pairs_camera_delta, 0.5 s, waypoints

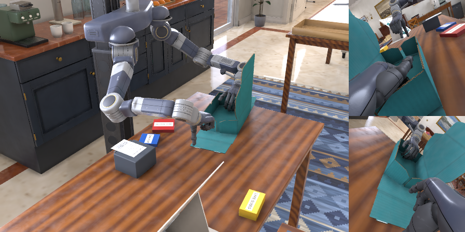R 109 71 1467, 15 78 61, 54 -58 60, 69, tips 15 -10 123, 15 104 124, 6 43 74, -10 40 65, -21 39 59. L 262 -36 1789, -29 95 14, 22 -8 97, 0, tips 60 -93 84, 23 -58 116, 5 -61 121, -12 -57 115, -31 -56 103. Base. Camera 1596, -3 -88 -48

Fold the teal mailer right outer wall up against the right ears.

R: position x=+36 y=+53 z=+32 rotation rx=-0.7 ry=-4.5 rz=-1.4 grip=-29 thumb thumb_x=+0 thumb_y=+19 thumb_z=-7 index index_x=+0 index_y=-22 index_z=-11 middle middle_x=+0 middle_y=+0 middle_z=+0 ring ring_x=+0 ring_y=+0 ring_z=+1 little little_x=+0 little_y=+0 little_z=+1 | L: position x=-2 y=+14 z=+9 rotation rx=+1.6 ry=-0.3 rz=+0.9 thumb thumb_x=+0 thumb_y=+0 thumb_z=+0 index index_x=+0 index_y=+1 index_z=+0 middle middle_x=+0 middle_y=+1 middle_z=+2 ring ring_x=+0 ring_y=+1 ring_z=+2 little little_x=+0 little_y=-1 little_z=+0 | base forward=+0 left=+0 turn_left=+0.0
